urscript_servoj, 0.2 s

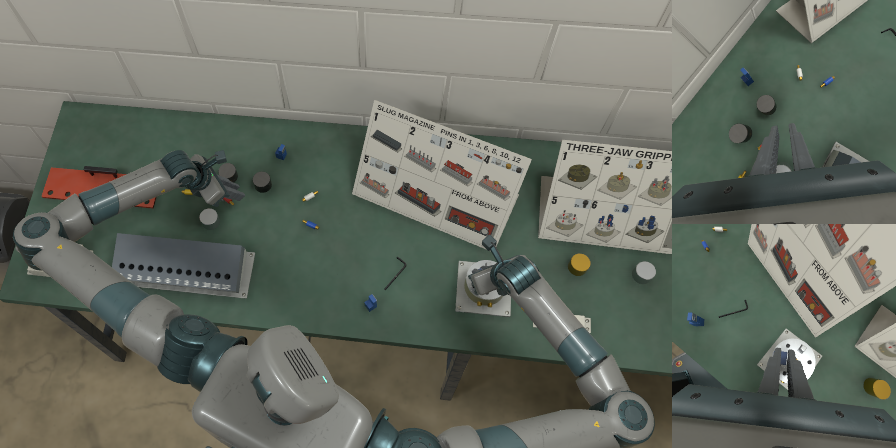R joints 69 52 -74 117 -108 71 13, 597 -191 148, 27 32 -91, 77 -64 0, 12. L joints 46 84 -59 114 -99 55 -1, 532 474 122, 36 -21 -91, -50 -86 0, 19. Torso joints 824. Base. Camera -92 -252 1846, 35 23 -91, 46 -89 -5
servoj([1.2025, 0.9083, -1.2975, 2.0426, -1.8803, 1.2332, 0.2337]) # right
rq_move(232) # right
servoj([0.8062, 1.4733, -1.0375, 1.9947, -1.7242, 0.9546, -0.0134]) # left
rq_move(217) # left
set_torso([0.824])
set_base([0.000, 0.000, 0.0000])

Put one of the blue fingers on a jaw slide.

servoj([1.1996, 0.9074, -1.2986, 2.0401, -1.8827, 1.2306, 0.2324]) # right
rq_move(255) # right
set_base([0.000, 0.000, 0.0001])
